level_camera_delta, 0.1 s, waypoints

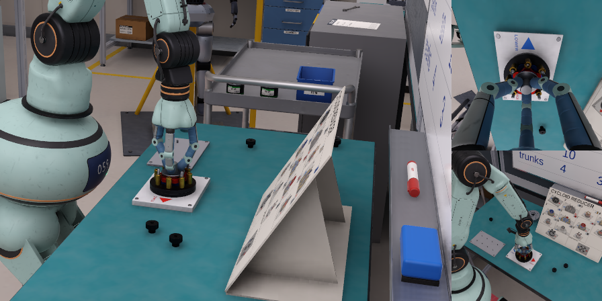R -85 588 1503, 0 100 0, 78 0 -63, 15, tips 0 -16 147, 12 8 147, -14 8 147. Base. Camera 656, 2 34 94, 100 -5 0

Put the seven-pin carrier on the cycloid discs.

R500500500500501500510t500496500i505502500m495502500 B500500500
